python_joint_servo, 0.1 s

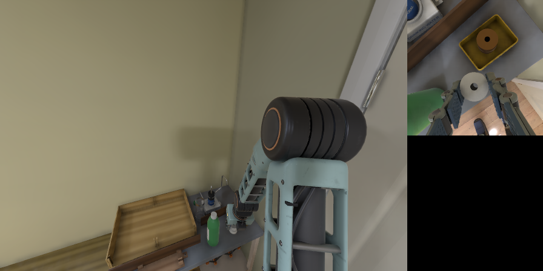R joints 19 18 6 140 -4 2 -1, 417 -89 96, 32 -5 -94, -16 -99 0, 37. Torso joints 442. Base. Camera 11 121 741, 91 -14 -38, -15 -99 0
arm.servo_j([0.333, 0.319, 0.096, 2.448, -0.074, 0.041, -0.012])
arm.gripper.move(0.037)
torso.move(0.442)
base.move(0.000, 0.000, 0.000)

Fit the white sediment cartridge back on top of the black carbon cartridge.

arm.servo_j([0.379, 0.246, 0.167, 2.350, -0.061, 0.215, -0.030])
arm.gripper.move(0.029)
